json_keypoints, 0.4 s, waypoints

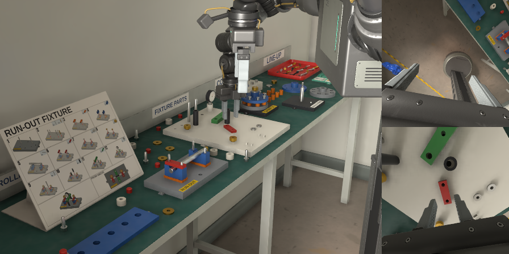R 376 -471 62, 0 0 -100, -90 -43 0, 38. L 400 330 442, 0 0 -100, 0 -100 0, 110. Base. Camera 486 1482 781, 2 -93 -37, -100 -2 0
{"right": {"points": [375.4, -471.2, 182.2, 401.7, -458.8, 62.2, 349.3, -484.0, 62.2]}, "left": {"points": [399.7, 329.5, 562.1, 399.7, 264.5, 442.1, 399.7, 394.5, 442.1]}, "base": [0.0, 0.0, 0.000]}

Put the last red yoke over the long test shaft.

{"right": {"points": [375.5, -470.6, 133.9, 401.7, -458.2, 13.9, 349.4, -483.3, 14.0]}, "left": {"points": [400.1, 329.6, 561.9, 400.0, 264.6, 441.9, 400.1, 394.6, 442.0]}}
